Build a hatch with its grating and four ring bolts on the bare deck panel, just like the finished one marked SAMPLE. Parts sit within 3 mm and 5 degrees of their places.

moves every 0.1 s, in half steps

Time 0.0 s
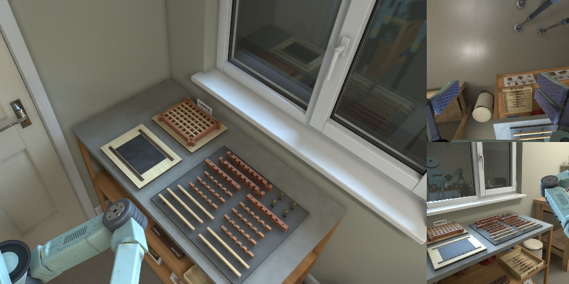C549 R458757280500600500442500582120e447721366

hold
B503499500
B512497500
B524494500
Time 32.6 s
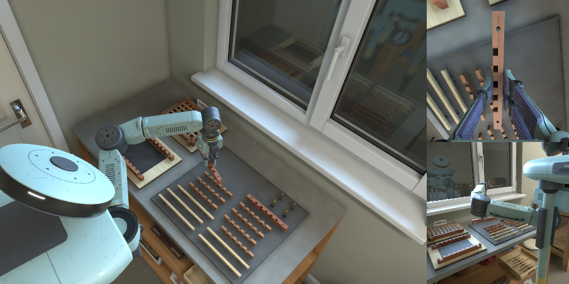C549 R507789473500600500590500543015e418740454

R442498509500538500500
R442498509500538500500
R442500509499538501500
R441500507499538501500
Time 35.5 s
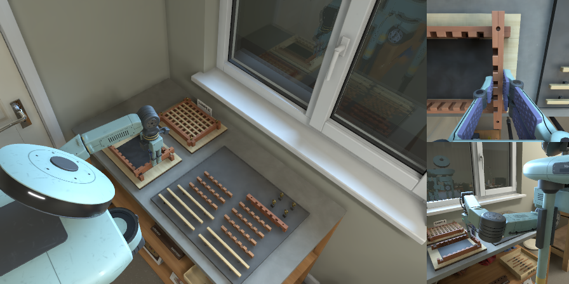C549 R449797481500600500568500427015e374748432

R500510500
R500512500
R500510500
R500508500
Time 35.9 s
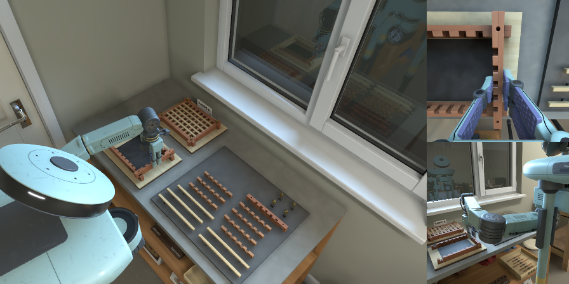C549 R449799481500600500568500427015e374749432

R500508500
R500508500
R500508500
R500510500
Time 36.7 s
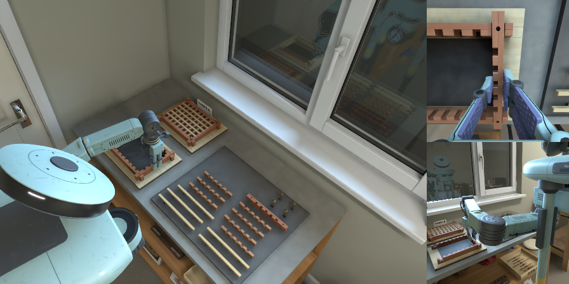C549 R449802481500600500568500427015e374751432

R500506500
hold
R500502500
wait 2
R500502500500500500511
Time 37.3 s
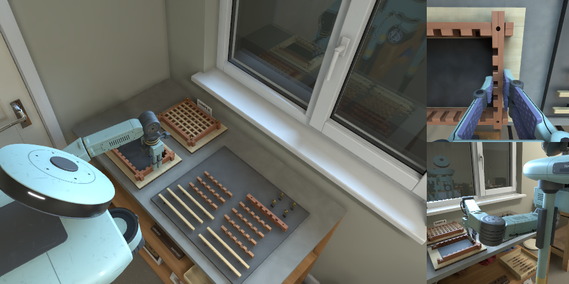C549 R449803481500600500568500427016e374751432

hold
hold
hold
R500492500
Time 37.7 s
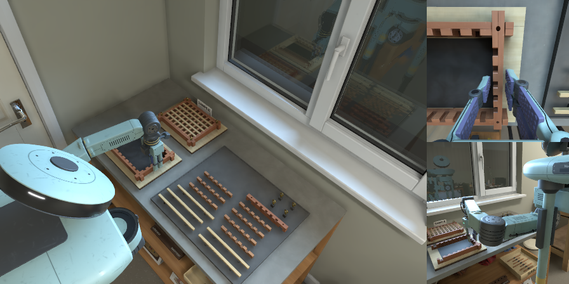C549 R449804481500600500568500427027e374751432

R500476500
R511458494
R532444484500504500500
R559450473500514500506
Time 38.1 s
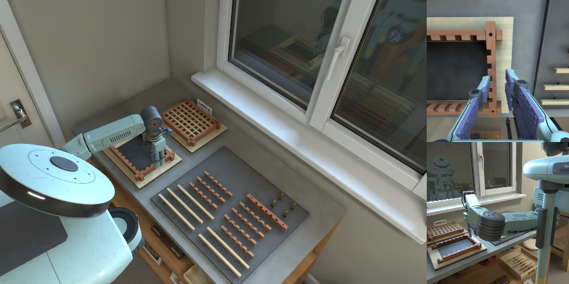C549 R452796480500600500568500426027e375747433

R578466464499526501500
R588484459499534501500
R589492458500536500500
R588496459500536500500
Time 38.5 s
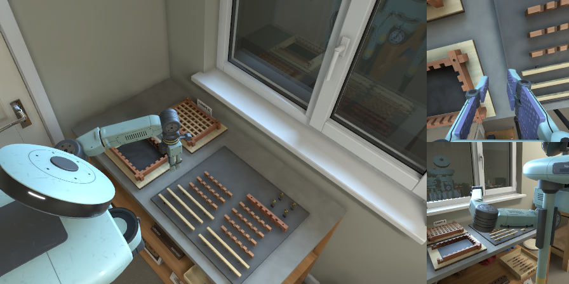C549 R471791471499600500547501412033e386743441

R588500459499538499500
R589502458499538499500
R588500456500538497500
R588498456501538499500
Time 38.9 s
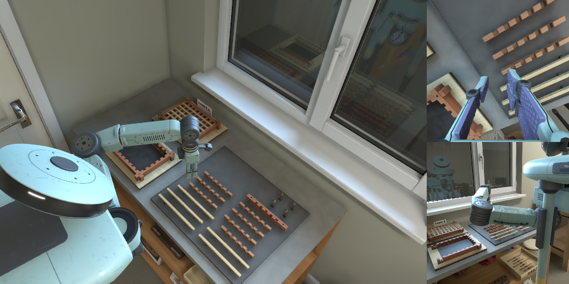C549 R490791462500600500521500402033e400743449

R589500458500538500500
R587502461500536500500
R588500459499536499500
R588500456499538499500
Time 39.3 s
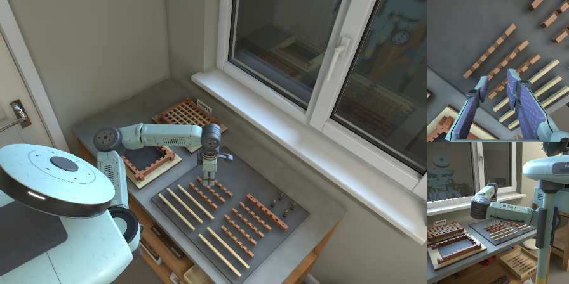C549 R508791453499600500494500400033e417742455

R587500458500538500500
R589500458501538499500
R587500461500536497500
R585500459500536497500
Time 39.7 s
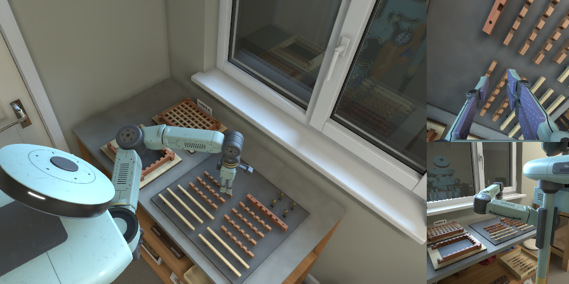C549 R527791444499600500467500406033e436742457

R587500458501536499500
R589500458501538499500
R588500459500536500500
R589502458499536499500
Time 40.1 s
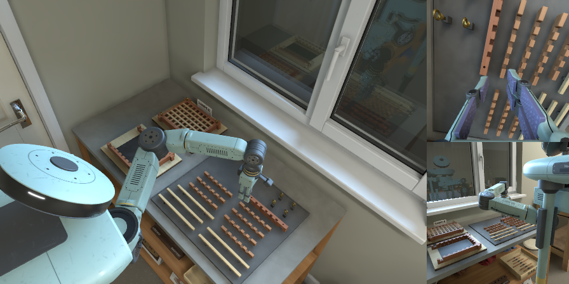C549 R543791436499600500446500416033e456742455

R589506458500536497500
R581514461501530499500
R571520465501522499500
R550524476500512497500
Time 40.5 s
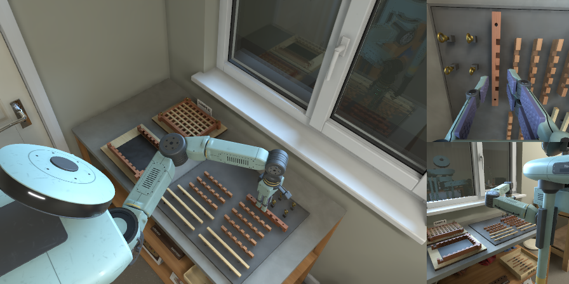C549 R561793428499600500428499430033e474743449

R524522489
R508516497
R503506500500500500500
R500502500
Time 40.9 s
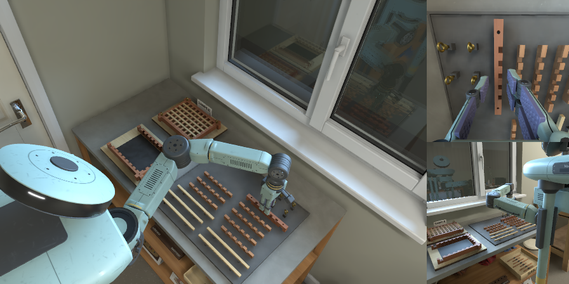C549 R564797426500600500427500432033e477745448

hold
hold
hold
R500510500
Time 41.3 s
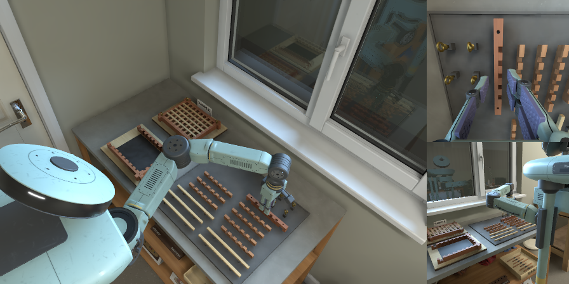C549 R564797426500600500427500432033e477745448

R500522500
R499534501e497524506
R497538500
R499530499
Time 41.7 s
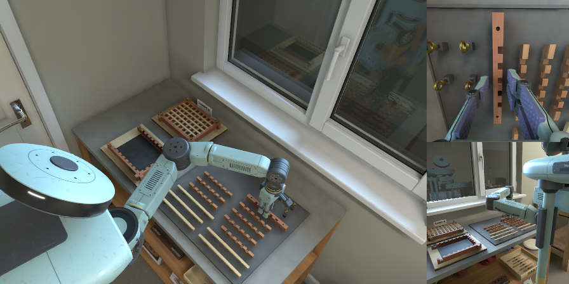C549 R564803426500600500427500432033e477749449

R501518499
hold
R500502500
R500500500500500500468
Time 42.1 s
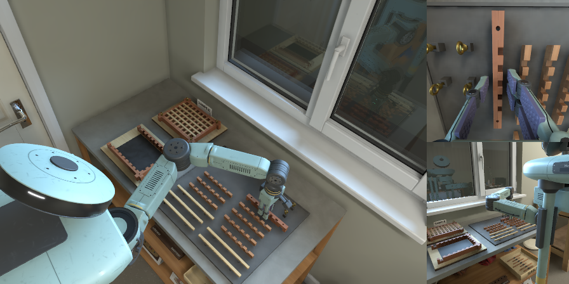C549 R564805426500600500427500432033e477750449

hold
hold
hold
hold
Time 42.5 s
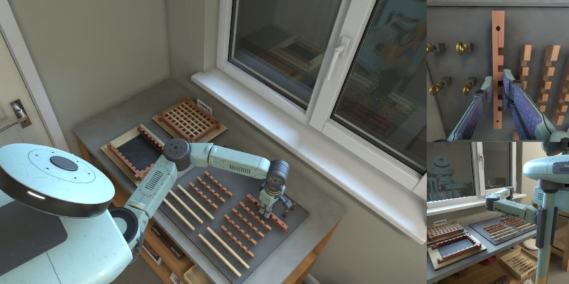C549 R564805426500600500427500432016e477750449

hold
R499498501
R499486501
R499468501
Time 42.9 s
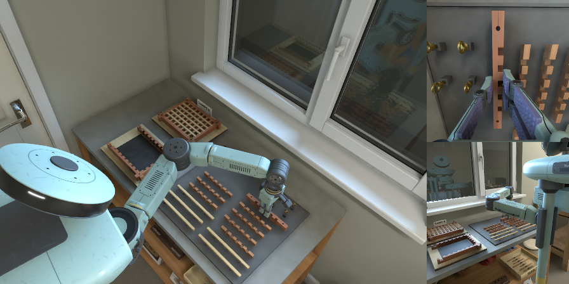C549 R564803426500600500427500432015e477750449

R492442506
R476428513500498500500
R449434531500490500500
R425456547500484500500
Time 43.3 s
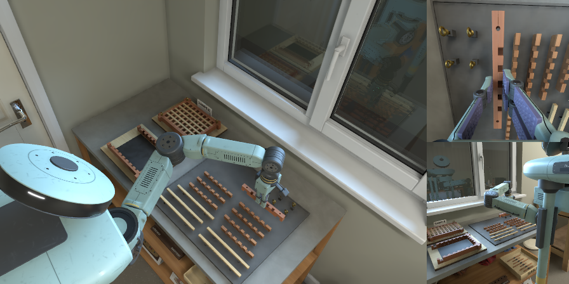C549 R557790431500600500430501428015e472743451

R410476558500478500500
R405492559499472501500
R404498558499468501500
R404500558499470501500
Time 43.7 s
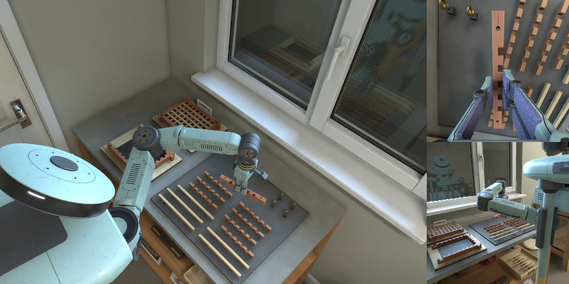C549 R537788443501600500446501416015e451742456

R404500558499470501500
R407500558499470501500
R407500558500470503500
R408500556500470503500e412512494
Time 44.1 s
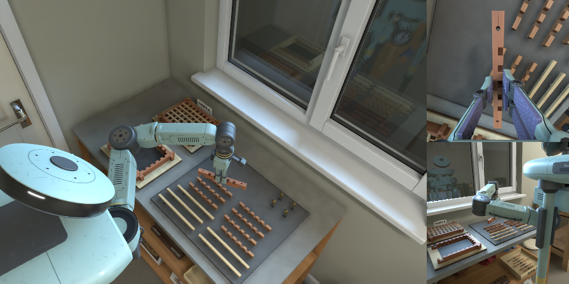C549 R517788455500600500465500406015e430742457

R405500559501468501500e412510488
R407502558500470500500
R407500558500470500500
R407500558499470501500e420474468
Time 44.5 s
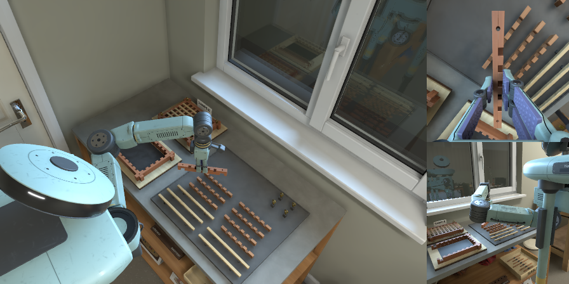C549 R497788468501600500487500401015e411744454

R405500559500470503500e423464463
R405498559501470501500
R405500556500470500500
R407500558500470500500
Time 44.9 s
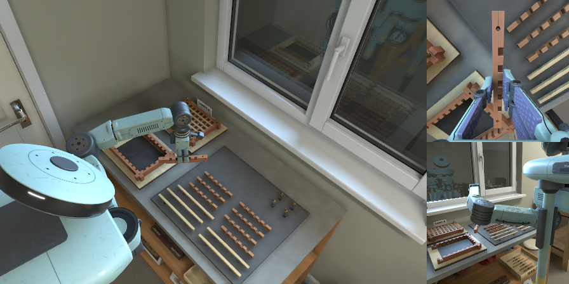C549 R477788480501600500510500400015e396740446

R408500556501470501500
R408500556501470501500
R405500559500470500500
R405500559499470501500
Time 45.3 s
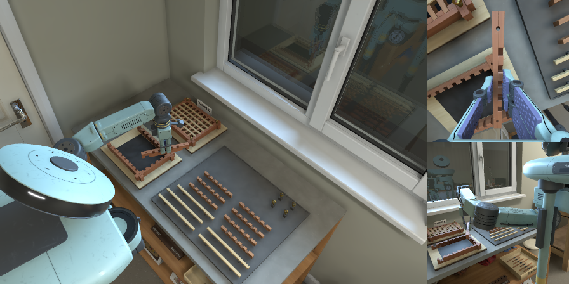C549 R458788492501600500531499405015e386741440

R407500558500470503500
R407500558501470501500
R407498558501470501500
R404500558501470501500
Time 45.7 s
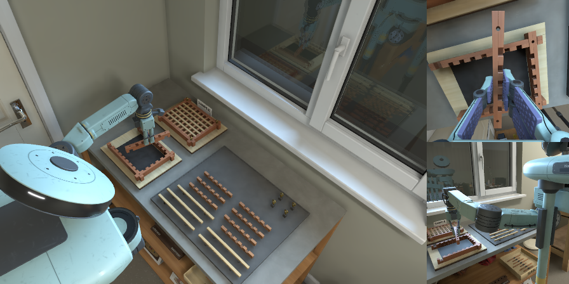C549 R438788505500600499551499414015e381741437

R407502558501470501500
R408504556501472501500
R411510556501476501500
R419516550501484501500
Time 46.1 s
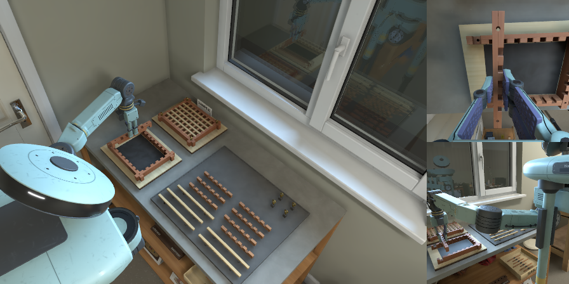C549 R418790516500600499567499425015e380742436

R440522537501492501500
R467524521
R488520510501500501500
R497512503
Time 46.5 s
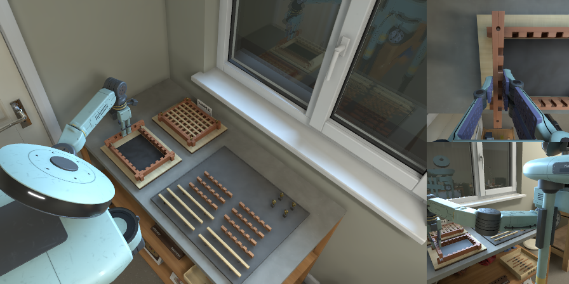C549 R412794521500600500568500427015e380745437

hold
hold
hold
R501502501
R501504501
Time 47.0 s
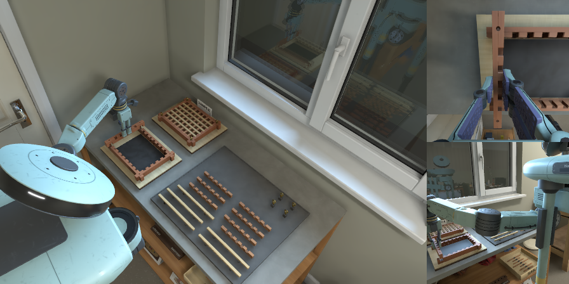C549 R412795521500600500568500427015e380745437

R500508500499500501500
R500510500
R500510500
R500510500
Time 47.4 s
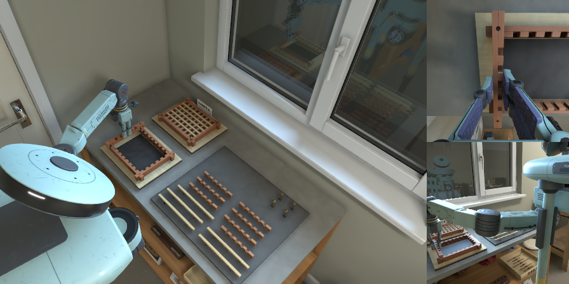C549 R412797521499600499568500427015e380746437

R500510500
R500512500
R500512500
R500510500
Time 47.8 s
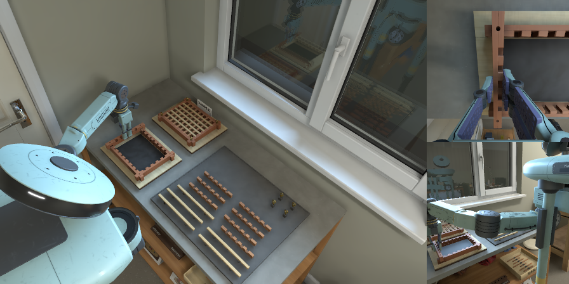C549 R412799521499600499568500427015e380747437

R500508500
R500506500
R500508500
R500510500
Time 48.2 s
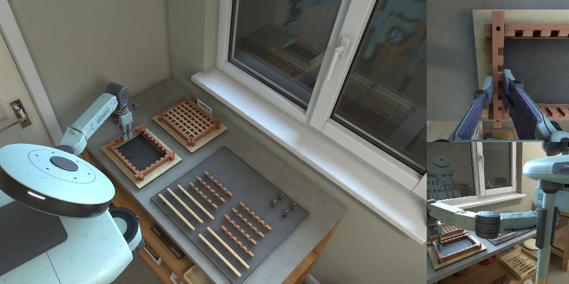C549 R412801521499600499568500427015e380748437

R500510500
R500508500
R500508500
R500508500
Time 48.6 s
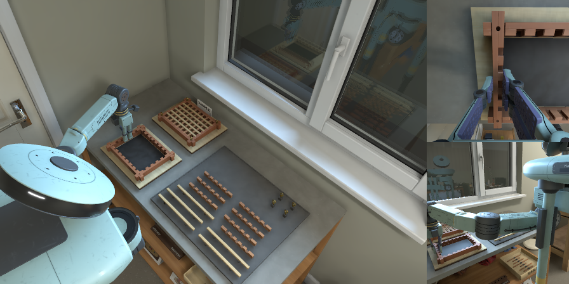C549 R412803521499600499568500427015e380749437

hold
hold
R500502500500500500511
hold
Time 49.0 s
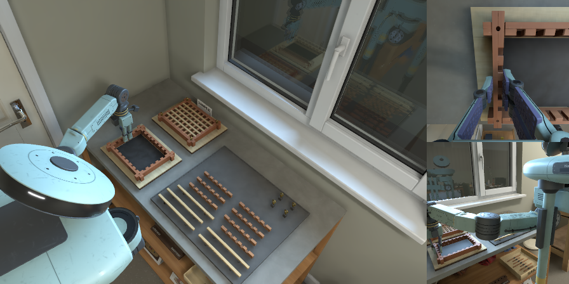C549 R412803521499600500568500427017e379749437

hold
hold
R500498500
R500484500
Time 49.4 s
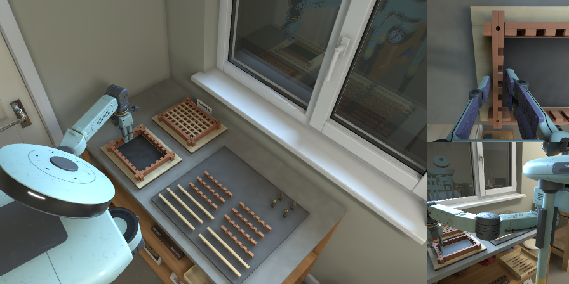C549 R412803521499600500568500427027e379749437

R503468497
R519450485500504500500
R537446469500510500500
R555456453500520500500
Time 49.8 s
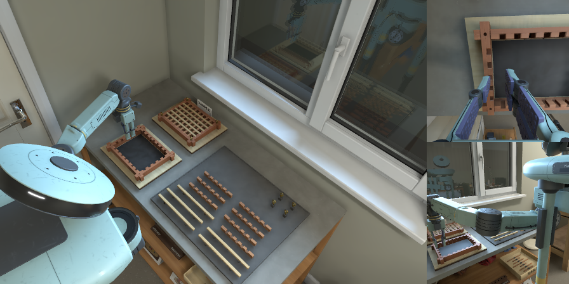C549 R417793516499600500565501424027e379745436

R564474444499530499500
R568490443497534500500
R569496441497536500500
R569500441499538499500e497508500
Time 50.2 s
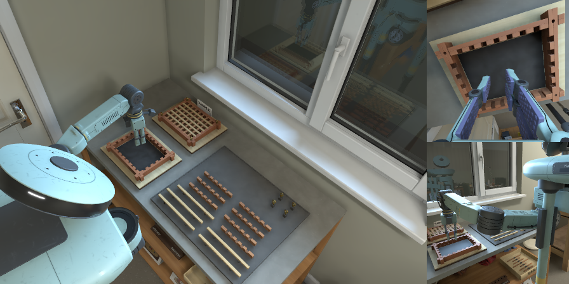C549 R431791504499600500544500410027e377742434

R568500443499538499500
R571500443499538499500
R568500443499536499500
R568500443499536499500
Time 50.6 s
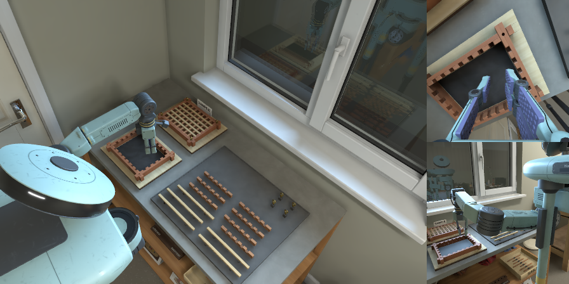C549 R446791492499600500518500402027e378743434

R569502441499538499500
R566502444500536500500
R566500444499536499500
R569498444499536499500
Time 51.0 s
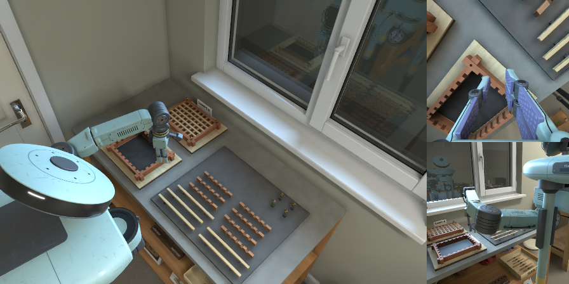C549 R460791480499600500490500400027e381743437

R566500444499536499500
R568500443499538499500
R569500441499538499500
R569500441500536500500
